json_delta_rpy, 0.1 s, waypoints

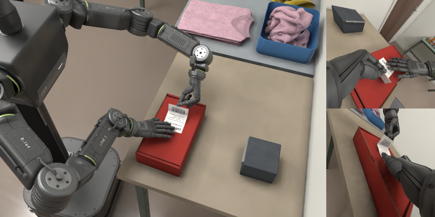R 457 -19 819, 13 8 -99, 84 52 16, 25, tips 47 87 62, 22 120 81, 4 129 85, -15 121 82, -34 105 70. L 539 94 895, -68 -60 -43, -74 57 36, 0, tips 8 -40 102, 18 -37 104, 5 -37 58, -8 -35 52, -18 -33 47. Base. Camera 654 -598 1760, -15 60 -79, 97 24 0

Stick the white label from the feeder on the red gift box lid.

{"right": {"position": {"x": -0.5, "y": 1.4, "z": -7.2}, "rotation": {"roll": 0.1, "pitch": -0.1, "yaw": 0.0}, "grip": 0.29, "thumb": {"thumb_x": 0.2, "thumb_y": -0.2, "thumb_z": 0.4}, "index": {"index_x": -0.1, "index_y": -0.8, "index_z": 0.7}, "middle": {"middle_x": 0.1, "middle_y": -0.8, "middle_z": 0.7}, "ring": {"ring_x": -0.1, "ring_y": 0.0, "ring_z": -0.1}, "little": {"little_x": -0.1, "little_y": -0.5, "little_z": 0.3}}, "left": {"position": {"x": -0.5, "y": -0.9, "z": 0.3}, "rotation": {"roll": 0.0, "pitch": 0.4, "yaw": 0.3}, "grip": 0.01, "thumb": {"thumb_x": 2.0, "thumb_y": 3.1, "thumb_z": 1.0}, "index": {"index_x": -0.5, "index_y": -3.7, "index_z": 1.7}, "middle": {"middle_x": 0.0, "middle_y": 0.0, "middle_z": 0.5}, "ring": {"ring_x": 0.0, "ring_y": 1.0, "ring_z": 0.3}, "little": {"little_x": 0.4, "little_y": -0.6, "little_z": -0.4}}, "base": {"forward": 0.1, "left": -0.4, "turn_left": 0.0}}
